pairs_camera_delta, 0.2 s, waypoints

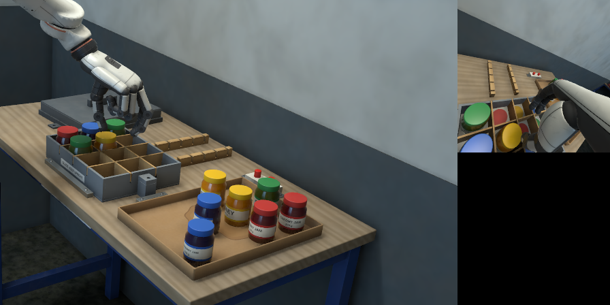R -270 -66 1588, -9 92 38, 99 11 -4, 59, tips 22 27 177, 33 106 178, 9 107 178, -14 57 94, -30 56 84. Base. Camera 690, 12 -92 -38

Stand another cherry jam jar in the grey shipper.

position x=+114 y=+47 z=-76 rotation rx=-0.5 ry=-0.1 rz=+0.1 grip=+1 thumb thumb_x=+0 thumb_y=+0 thumb_z=+0 index index_x=+0 index_y=+0 index_z=+0 middle middle_x=+0 middle_y=+0 middle_z=+0 ring ring_x=+0 ring_y=+0 ring_z=+0 little little_x=+0 little_y=-1 little_z=+0 | base forward=-1 left=-1 turn_left=+0.0
